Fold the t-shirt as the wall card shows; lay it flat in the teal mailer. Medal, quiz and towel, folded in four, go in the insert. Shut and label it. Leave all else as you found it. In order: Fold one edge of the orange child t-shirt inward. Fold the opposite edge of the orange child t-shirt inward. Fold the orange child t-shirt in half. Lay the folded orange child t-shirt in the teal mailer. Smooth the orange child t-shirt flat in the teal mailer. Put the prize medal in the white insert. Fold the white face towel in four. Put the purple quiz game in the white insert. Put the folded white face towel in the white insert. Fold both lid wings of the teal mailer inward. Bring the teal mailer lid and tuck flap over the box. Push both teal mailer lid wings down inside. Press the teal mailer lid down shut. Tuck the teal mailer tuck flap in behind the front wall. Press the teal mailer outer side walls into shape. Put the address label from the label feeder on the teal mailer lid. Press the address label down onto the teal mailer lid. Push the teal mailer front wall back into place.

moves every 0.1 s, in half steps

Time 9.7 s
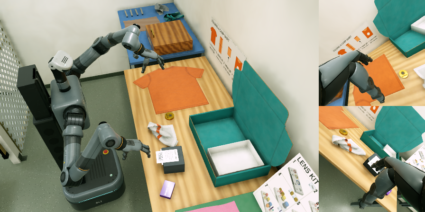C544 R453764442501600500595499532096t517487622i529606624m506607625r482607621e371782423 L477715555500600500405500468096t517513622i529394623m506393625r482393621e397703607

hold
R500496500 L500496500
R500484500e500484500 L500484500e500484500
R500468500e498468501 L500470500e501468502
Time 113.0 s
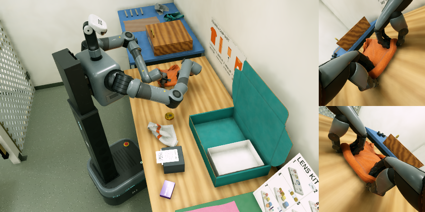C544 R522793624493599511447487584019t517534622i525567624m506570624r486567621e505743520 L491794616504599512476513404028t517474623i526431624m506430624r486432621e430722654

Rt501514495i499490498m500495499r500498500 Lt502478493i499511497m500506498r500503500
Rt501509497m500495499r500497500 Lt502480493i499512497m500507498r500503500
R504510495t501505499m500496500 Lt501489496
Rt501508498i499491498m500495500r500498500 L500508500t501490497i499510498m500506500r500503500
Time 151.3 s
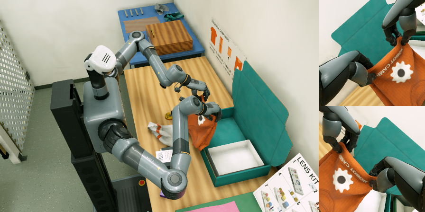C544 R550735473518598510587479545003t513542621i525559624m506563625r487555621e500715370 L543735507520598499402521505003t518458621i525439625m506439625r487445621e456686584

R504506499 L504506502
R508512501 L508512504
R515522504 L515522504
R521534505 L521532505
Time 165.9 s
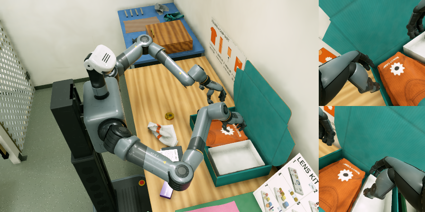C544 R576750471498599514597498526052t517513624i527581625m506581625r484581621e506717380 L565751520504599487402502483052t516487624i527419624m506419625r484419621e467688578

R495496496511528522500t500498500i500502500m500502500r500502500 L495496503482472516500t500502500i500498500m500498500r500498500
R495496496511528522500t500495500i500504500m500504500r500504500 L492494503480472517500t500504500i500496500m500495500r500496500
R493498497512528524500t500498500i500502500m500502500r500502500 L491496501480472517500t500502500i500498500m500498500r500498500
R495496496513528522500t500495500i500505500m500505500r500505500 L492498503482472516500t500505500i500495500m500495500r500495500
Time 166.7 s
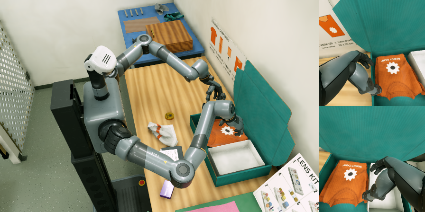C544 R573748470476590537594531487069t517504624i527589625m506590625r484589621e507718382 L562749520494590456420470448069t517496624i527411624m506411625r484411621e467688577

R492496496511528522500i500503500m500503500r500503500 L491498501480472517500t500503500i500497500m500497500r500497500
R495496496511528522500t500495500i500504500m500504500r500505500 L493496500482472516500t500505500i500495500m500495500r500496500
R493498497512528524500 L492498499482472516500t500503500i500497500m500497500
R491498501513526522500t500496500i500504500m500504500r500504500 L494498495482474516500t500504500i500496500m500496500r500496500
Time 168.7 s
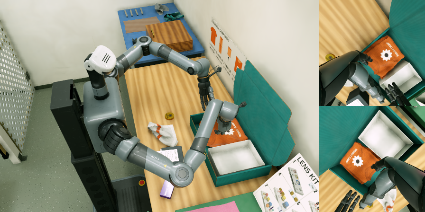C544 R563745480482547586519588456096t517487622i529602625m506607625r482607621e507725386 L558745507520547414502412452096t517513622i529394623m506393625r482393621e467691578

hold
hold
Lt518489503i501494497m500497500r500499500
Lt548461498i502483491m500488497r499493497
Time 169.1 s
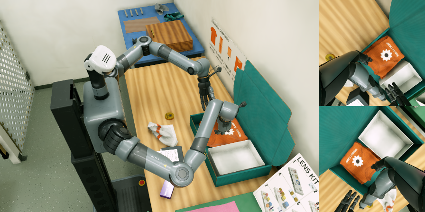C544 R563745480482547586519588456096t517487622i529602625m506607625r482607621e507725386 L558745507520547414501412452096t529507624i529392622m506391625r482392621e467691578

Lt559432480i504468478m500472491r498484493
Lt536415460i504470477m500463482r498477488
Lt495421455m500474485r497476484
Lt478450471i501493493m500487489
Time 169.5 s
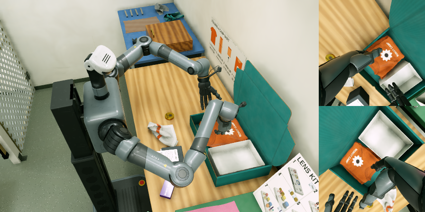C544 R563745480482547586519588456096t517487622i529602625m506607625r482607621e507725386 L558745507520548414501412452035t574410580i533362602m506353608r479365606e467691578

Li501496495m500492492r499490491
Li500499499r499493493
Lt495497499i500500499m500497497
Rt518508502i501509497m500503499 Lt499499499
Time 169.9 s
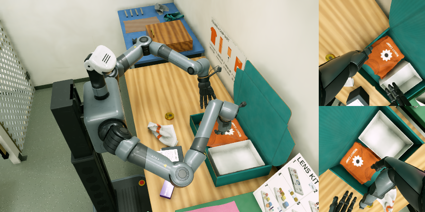C544 R563745480482547586519588456096t518487622i529602625m506607625r482607621e507725386 L558745507520548414501412452027t559397574i533362602m506347602r478357598e467691578

Rt548538497i502519491m500512497r499507498 Lr500499499
Rt559568480i504532480m500526492r499515494 Li500496496
Rt536587460i504531477m500537482r497528484 Lt499500500
Rt495580455i503524478r497525482
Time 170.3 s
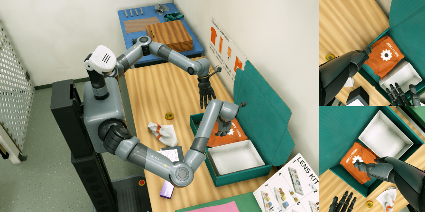C544 R563745480482547586519588456054t583567594i532634606m506641612r480630610e507725386 L558745507520548414501412452028t559397574i533359599m506347601r478356597e467691578

Rt478550471i501511488r498518485 Lt498500500i500499499
Rm500507494r499509491 Li500499499
Ri500503496m500505495
R498502501t495503499r500502498 L499502498
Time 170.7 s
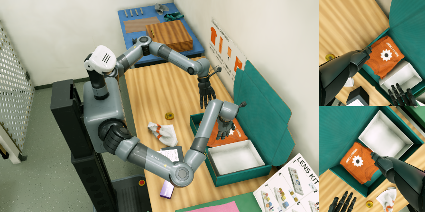C544 R563745480482547586519588456027t560602574i533639601m506652603r478643598e507725386 L558745507520548414501412452028t557397574i533358598m506347601r478356597e467691578

R497514507494502499500e504492502 L500514493504498502500t500499500i500499499
R496526512490504500500m500501499r500501499e506496508 L501526484508496504500
R498528514487504499500t501500500 L503530480511496505500e522496479
R495532513487504499500 L502532479511496505500i500500499
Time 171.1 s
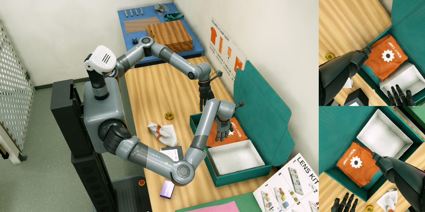C544 R563751483484554583518584449027t560603574i533639601m506653601r478644597e508725387 L558751504521553418505416447028t558396574i533358597m506347601r478356597e470691575

R495532513487504499500t499500500 L502530479511496505500t501500500
R493528515488504501500t497501500 L501530480511496505500
R497516510493502500500 L501518487507498503500t501501500i500501500
Rt499501500 Lt499500500i500497496
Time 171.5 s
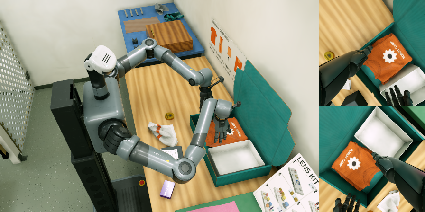C544 R562756485485559579517581443027t558603574i533639601m506653601r478644597e509725391 L558757501521558421509419442027t561398573i533361602m506347601r478356597e474692571

Rt499500500
Rt500500501
Rt497501500 Lt497499501
Rt496501500 Lt499500500
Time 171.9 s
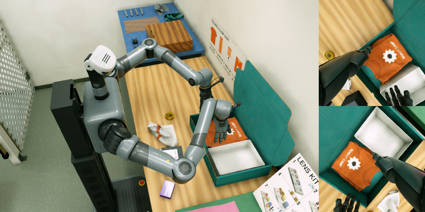C544 R562756485485559580517581443026t557604574i533640601m506653601r478644597e509726391 L558756501521558421509419442027t558397574i533360600m506347601r478356597e474692571

Rt500500499 Li500501500
R502500499t502500500
Li500497496
Lt500499500
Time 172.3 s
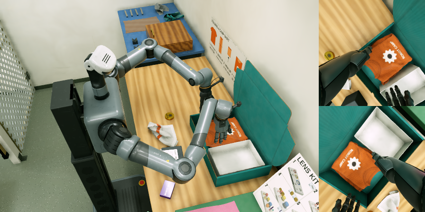C544 R562756485485559580517581443027t558603574i533640601m506653601r478644597e509725391 L558756501521558421509419442027t558397574i533362602m506347601r478356597e474692571

Lt499499500
hold
R500502500 L500502500
R500506500 L500508500
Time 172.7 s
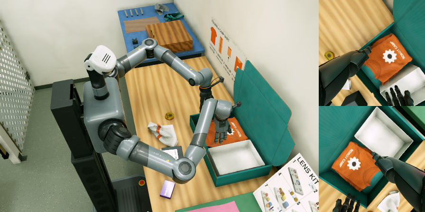C544 R562756485485559580517581443027t558603574i533640601m506653601r478644597e509726391 L558757501521558421509419442026t558396574i533360601m506347601r478356597e474692571

R497512500 L500512500
R497512500 L500512500
R500510500 L498510501
R500510500 L498510501
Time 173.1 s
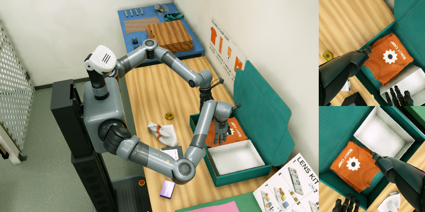C544 R562759485485559580517581443027t558603574i533640601m506653601r478644597e509727391 L558759501521558421508419442026t558396574i533360601m506347601r478356597e474693571

R500512500 L498512501
R500512500 L500512500
R500512500 L500512500
R499510498 L500512500
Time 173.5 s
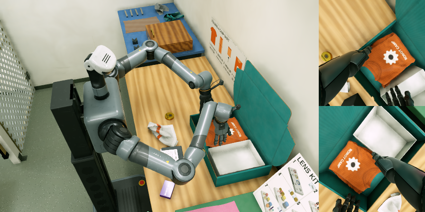C544 R562761485486559579517581443027t558603574i533640601m506653601r478644597e508728391 L558762501521558421509419442026t558396574i533360601m506347601r478356597e474694571

R500500500 L500498500
R500498500
hold
hold
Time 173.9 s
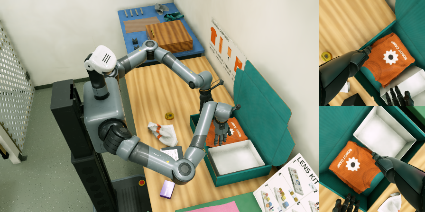C544 R562761485485559579517581443027t558603574i533640601m506653601r478644597e508727391 L558761501521558421509419442026t558396574i533360601m506347602r478356597e474694571

hold
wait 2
R496500501
R490500500
R488500501
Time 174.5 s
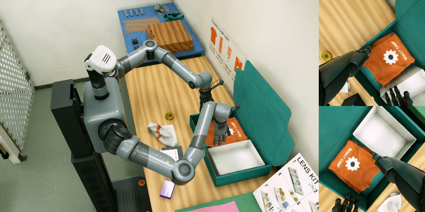C544 R561761485485559580517581443027t558603574i533640601m506653601r478644597e508728390 L558761501521558421509419442026t558396574i533360601m506347602r478356597e474694571

R488500501
R487502502 L498500501
R488502501 L498500501501502502500
R488500501 L498500501
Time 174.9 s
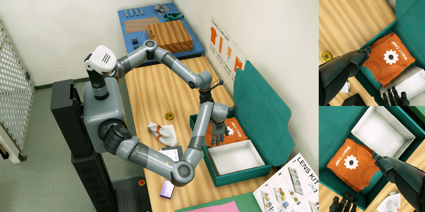C544 R559761485486559580517581443027t558603574i533640601m506653601r478644597e507728389 L558761501520559422509419442026t558396574i533360601m506347602r478356597e474694571

R488500501 L500502500
R488502501 L497502500
R488504501 L497502500
R491506501 L498504501
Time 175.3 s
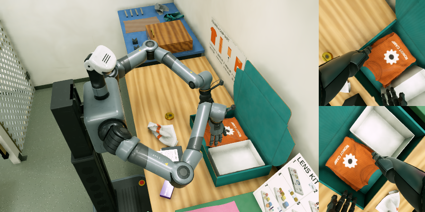C544 R556762485486559580517581443027t558603574i533640601m506653601r478644597e507729388 L558762501520559422509419442026t558396574i533360601m506347602r478356597e474694571

R493508500 L498508504
R497510500 L498512504
R500510500 L498514504
R498510501 L498512501m500498498
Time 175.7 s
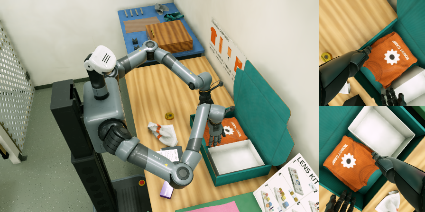C544 R555764485486559580517581443027t558603574i533640601m506653601r478644597e506730388 L558764502520559422509419442026t558396574i533360601m506348603r478356597e474695571

R498512501 L498510501m500498498
R500512500 L498512501m500498498
R499510498 L498512501m500498498
R499510498 L498510501
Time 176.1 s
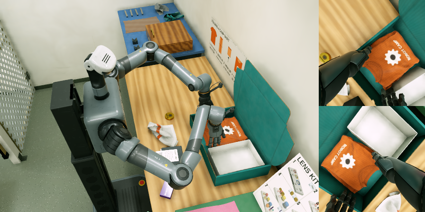C544 R555766485485559580517581443027t558603574i533640601m506653601r478644597e506731388 L557767502520559422509419442027t558396574i533360601m506346601r478356597e474696571

R500512500 L500510500m500501500
R500512500 L500510500m500502501
R500512500 L498510501m500501500
R500510500 L500512503m500499498
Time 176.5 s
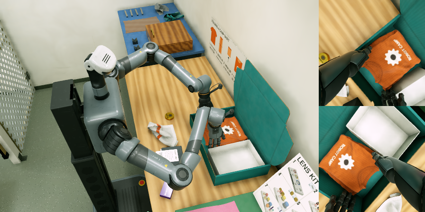C544 R555769485485559580517581443027t558603574i533640601m506653601r478644597e505732388 L557769502520559422509419442026t558396574i533360601m506348602r478356597e475697571

R498510501 L500512503m500499499
R498512501 L500512503
R500512500 L498512501m500500501
R499510498 L498512501m500499500
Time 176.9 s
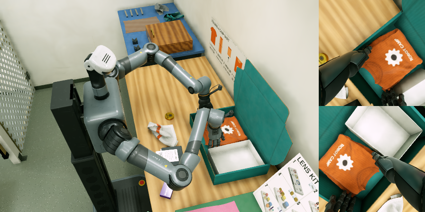C544 R555771485486559580517581443027t558603574i533640601m506653601r478644597e505733388 L557771502520559422509419441026t558396574i533360601m506348602r478356597e475699571

R499512498 L500510500m500499499
R499512498 L500510500
R500510497 L500510500
R502510499 L500512500
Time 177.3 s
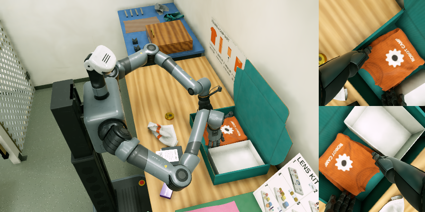C544 R555773485485559580517581443026t558603574i533640601m506652602r478644597e504734388 L557774502520559422509419442026t558396574i533360601m506347601r478356597e475700571

R500500500 L500500500
hold
Rm500501499
hold
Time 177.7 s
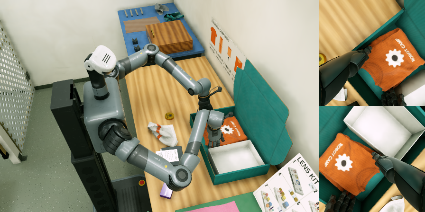C544 R555774485486559580517581443027t558603574i533640601m506653601r478644597e504734388 L557774502520559422509419442027t558396574i533360601m506347601r478356597e475700571

Rm500501499
Lm500500501
R502500499
hold
Lm500501500
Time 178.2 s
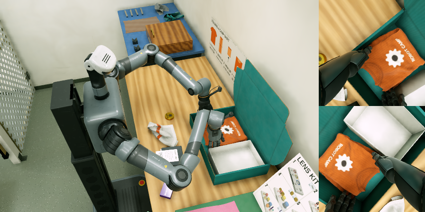C544 R555774485486559580517581443027t558603574i533640601m506653601r478644597e504734388 L557774502520559422509419442027t558396574i533360601m506347602r478356597e475700571

hold
R510498503498502501500 L502498499504500502500
R528492512490502503500 L507496495509498506500m500499499
R537492518482500506500 L511496495514498510500m500499500
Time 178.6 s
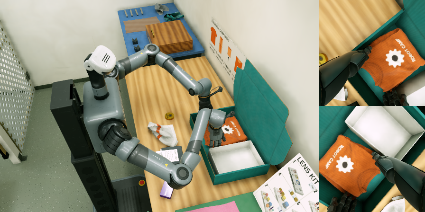C544 R558773486486561578516579441027t558603574i533640601m506653601r478644597e506733391 L558774502519562424511421439026t558396574i533360600m506348602r478356597e476700569

R529496516481500504500 L509500496515498511500m500499500
R518506512481500504500m500499500 L509508496515500511500
R509516506480500502500 L508516497517500510500m500499498
R504518502484500502500 L505520497516500508500
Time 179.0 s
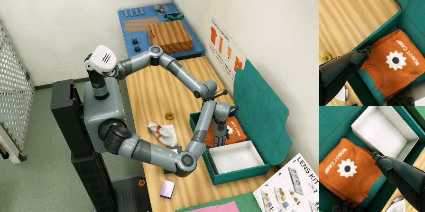C544 R563775489483572568514570430026t558603574i533640601m506652602r478644597e511729402 L560776502514572432517430430027t558396574i533360600m506347602r478356597e482699562

R501512502m500499501
R500504500497500500500m500499501 Lm500499498
Rm500501500 Lm500499498
Lm500498497
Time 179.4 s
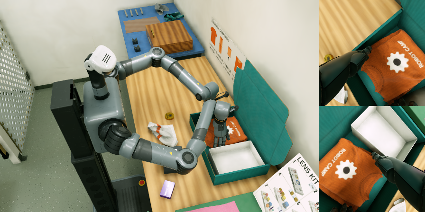C544 R563776489483574565513567427026t558603574i533640601m506652602r478644597e512729404 L560777501512574434519433428025t558396574i533360600m506350605r478356597e483700560

Rm500501499
Lm500497496
R500502500 L500502500
R500502500 L500504500
R500506500 L500506500
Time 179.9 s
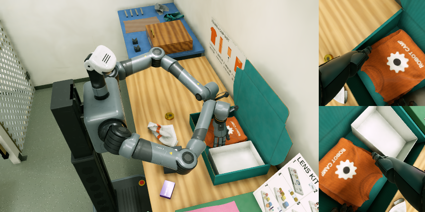C544 R563777489483574565513567427026t558603574i533640600m506652602r478644597e512729404 L560778501512574434519433428025t558396574i533360600m506350605r478356597e483700560

R498508501 L500508500
R498510501 L500510500
R500510500 L500512500
R500510500 L500512500500502500500
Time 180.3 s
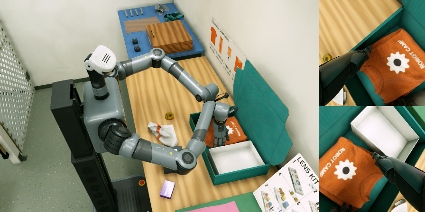C544 R563779489483574565513567427027t558603574i533640600m506653601r478644597e511730404 L560780501513574434519433428025t558396574i533360600m506350605r478356597e483701559

R498510501 L500510500
R498508501 L500508500m500496495
R498504501502500499500 L498506501m500496494
R500500500500500500500 L500500500i500501500m500495493
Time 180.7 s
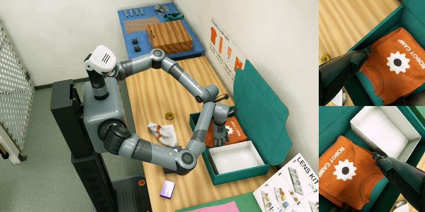C544 R562780489483574565514567427027t558603574i533640600m506653601r478644597e511730404 L560781501512575435518434427025t558396574i533360600m506350605r478356597e484702559

Li500497496m500495492
Lm500495492
L500500503m500495491
hold
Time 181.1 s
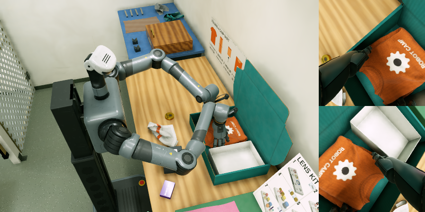C544 R563780489483574565513567427027t558603574i533640600m506653601r478644597e511730404 L560781501512575434518433428026t558396574i533360600m506347602r478356597e484702559

Lm500495490
Rm500501500 Li500501500m500495491
Li500497496m500493489
Rm500502498 Lm500497496
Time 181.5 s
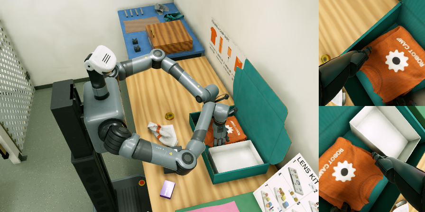C544 R562780489483574565513567427026t558603574i533640600m506651604r478644597e511730404 L560781501512574434518433428027t558396574i533362602m506346596r478356597e484702559

Lm500498498
Lm500499500
Rm500503496 Lm500499500
Rr500501499 Li500501500m500499500
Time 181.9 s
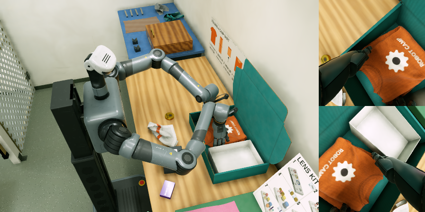C544 R562780489483574565513567427026t558603574i533640600m506651604r478644598e511730404 L560781501512574434518433428028t558396574i533360600m506345597r478356597e484702559

R500498500502498499500m500503495 L498498501500500500500i500497496m500499500
L497498500497500500500m500500501
R500496500504500499500m500505493r500501499 L499498498494500499500
R501494502507500500500m500504494 L500498497493500500500m500501501
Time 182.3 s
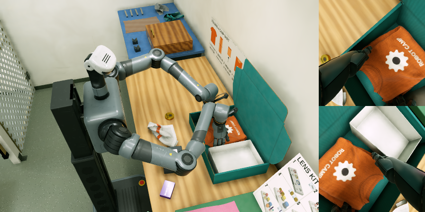C544 R563779489483572567514569429026t558603574i533640600m506652603r478645597e511731403 L560780501512572432518431430028t558396574i533360600m506345598r478356597e483702560

R501494502510500503500m500502497 L500496497492498499500m500501502
R500494500512500504500m500502497 L500494497488498496500i500501500m500502503
R500492500511500502500m500502497r500499501 L499494498485500496500m500502504
R500490500511500502500m500502497 L498494497486500498500i500497496m500503504
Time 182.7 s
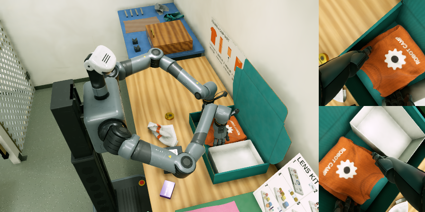C544 R563778489482566573512575435026t558603574i533640600m506652604r478644597e510732401 L560779501514566426517425436027t558396574i533363603m506344598r478356597e481703563

R500492500514500502500 L499494496486500498500m500504505
R500494500512500504500m500503496 L502496496486500498500
R500496500510500503500 L502496496488500496500m500503503
R502496499507500503500 L500498497490500497500m500503503
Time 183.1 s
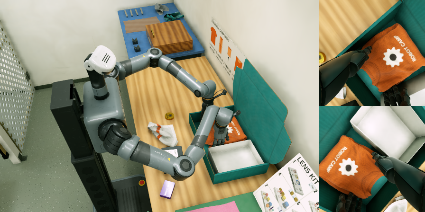C544 R563776490481560578511580441026t558603574i533640600m506652604r478644597e509733399 L560777500515560422516420442026t558396574i533360601m506347601r478356597e480704566

Rm500503497 Lm500503503
R500500500502500499500
Rm500503497 L500502497497500500500
Rm500501499
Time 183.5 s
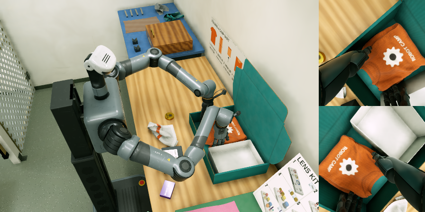C544 R563776490481559579511581442028t558603574i533640600m506654600r478644597e508733398 L560777500515559421515420443026t558396574i533360601m506348602r478356597e479704566

Rm500500499
Lm500501501
hold
Rm500501498
R500498500m500501498 Lm500500501
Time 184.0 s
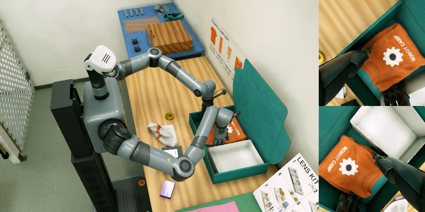C544 R563776489481559579511581442026t558603574i533640600m506652604r478644597e508733398 L560777500515559421515419443026t558396574i533360601m506348602r478356597e479704566

R502492499m500502497 L500496497
R503484498501500502500 L499488498497500500500
R502474496500500503500 L500474500m500501500
R501462494m500503497 L501462502m500500499
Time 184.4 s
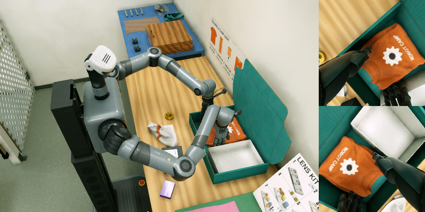C544 R563773489480559579510581442026t558603574i533640600m506650605r478644597e509732398 L560774500516558420515419444026t558396574i533360601m506348603r478356597e479703567

R500454497 L501454502
R502448499m500503496 L501450502
R504446499502500499500m500502497 L503446500499500498500
R504448499500500497500m500500499 L504446502500500497500e495470503
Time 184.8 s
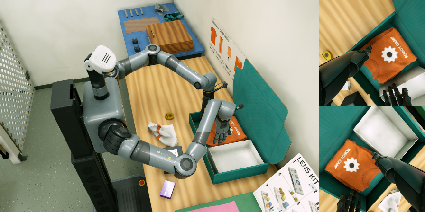C544 R564762488480559579510581442027t558603574i533640600m506654601r478644597e510728398 L561763500516558420515418444026t558396574i533360601m506348602r478356597e478699568

R504452499500500497500m500499501 L502454503500500497500
R503460500500500497500m500499501 L504460502500500497500
R503472500500500497500 L504472502500500497500
R503482500i500503496 L502480503
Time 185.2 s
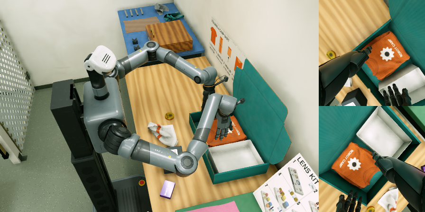C544 R564753488482559579512581442027t558603574i533640600m506653601r478644597e512725398 L561754501518558420513419444026t558396574i533360601m506348602r478356597e477694568

R501492502502500499500
L500498500
hold
hold
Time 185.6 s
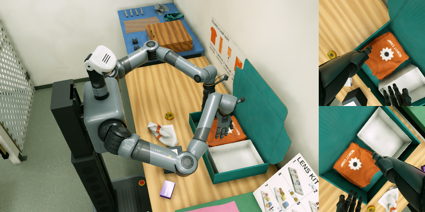C544 R565752488482559579512581443027t558603574i533640600m506653601r478644597e512724398 L561753501518558420513419444026t558396574i533360601m506348602r478356597e477694569

R501504502498500501500 L502506499501500502500
R504512502496500501500 L504512499504500502500
R505520504491500501500 L508520501506500505500
R507528507490500503500 L510526500507502507500
